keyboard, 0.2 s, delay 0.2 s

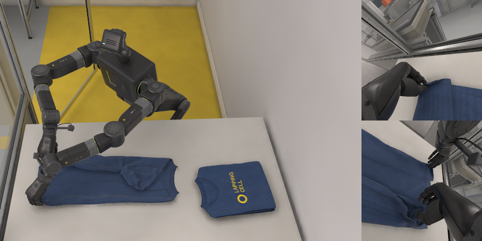R -498 1603 1095, 2 99 12, -21 12 -97, 24, tips 14 27 124, 22 66 125, 4 65 125, -13 65 122, -28 68 109. L -529 1626 877, 0 100 -1, 69 0 72, 0, tips 14 -39 126, 21 -54 127, 1 -53 127, -13 -47 122, -28 -49 109. Base. Camera 2465, 6 76 65, 100 -8 0

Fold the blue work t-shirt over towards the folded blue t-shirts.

R> a1 f5 w10 k2 e2 x2 thumb 1 1 1 index -1 -1 0
